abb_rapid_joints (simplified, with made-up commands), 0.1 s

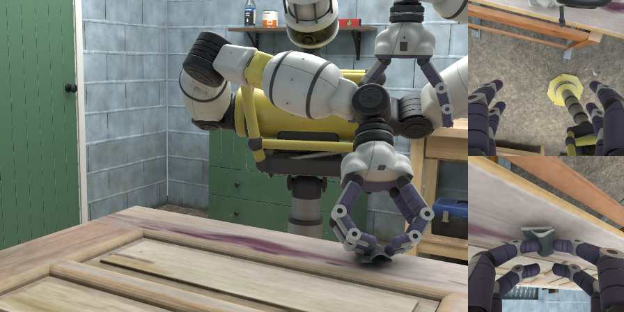R joints 114 -7 -113 70 -93 63 164, 873 185 828, 55 6 -83, -12 99 -1, 24, tips 29 -24 211, 29 26 210, -29 26 211, -29 -26 211. L joints 140 43 -101 113 -49 97 -30, 485 251 1073, 0 0 -100, -16 -99 0, 202, tips 29 117 235, 29 -117 235, -29 -117 235, -29 117 235. Torso joints 413. Camera 1996 67 1210, -97 -16 -17, -17 99 2
T_ROB_R: MoveAbsJ [114.0,-7.4,-112.9,70.4,-92.7,62.7,164.4], v10, fine, tool0;
T_ROB_R: g_MoveTo 24.5;
T_ROB_R: Set_thumb [29.3,-23.7,210.6];
T_ROB_R: Set_index [29.5,26.4,210.5];
T_ROB_R: Set_middle [-29.5,26.0,210.6];
T_ROB_R: Set_ring [-29.5,-26.1,210.7];
T_ROB_L: MoveAbsJ [140.2,42.6,-101.4,112.8,-48.8,97.3,-29.8], v10, fine, tool0;
T_ROB_L: g_MoveTo 201.7;
T_ROB_L: Set_thumb [29.5,116.8,234.6];
T_ROB_L: Set_index [29.5,-116.7,234.6];
T_ROB_L: Set_middle [-29.5,-116.7,234.6];
T_ROB_L: Set_ring [-29.5,116.8,234.6];
Set_torso [413.0];

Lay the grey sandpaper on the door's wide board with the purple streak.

T_ROB_R: MoveAbsJ [113.7,-7.1,-113.3,71.4,-93.7,61.7,165.3], v60, fine, tool0;
T_ROB_R: g_MoveTo 23.6;
T_ROB_R: Set_thumb [29.3,-23.4,210.4];
T_ROB_R: Set_index [29.5,25.8,210.4];
T_ROB_R: Set_middle [-29.5,26.3,210.8];
T_ROB_R: Set_ring [-29.5,-26.3,210.8];
T_ROB_L: MoveAbsJ [140.2,42.7,-101.4,112.8,-48.7,97.2,-29.8], v10, fine, tool0;
